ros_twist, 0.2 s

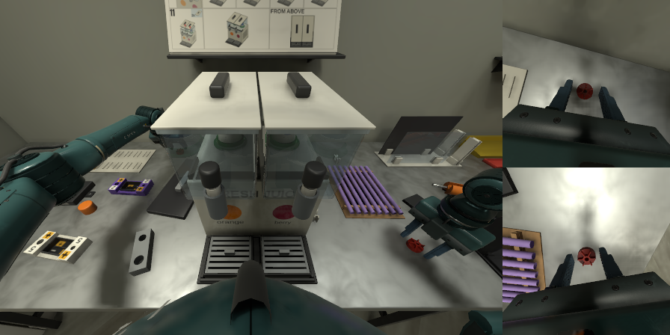R 307 -428 9, 0 0 -100, -94 -35 0, 48. L 721 317 26, 49 -2 -87, 1 -100 3, 50. Base. Head 0 41. Camera 114 0 438, 75 0 -66, 0 -100 0

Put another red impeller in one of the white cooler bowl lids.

right_twist: {linear: {x: 0.000, y: 0.000, z: 0.000}, angular: {x: 0.00, y: 0.00, z: 0.00}}
right_gripper: {position: 0.048}
left_twist: {linear: {x: 0.000, y: 0.003, z: -0.059}, angular: {x: 0.00, y: 0.00, z: 0.00}}
left_gripper: {position: 0.050}
cmd_vel: {linear: {x: 0.000, y: 0.000}, angular: {z: 0.00}}
head: {pan: 0.00, tilt: 0.00}
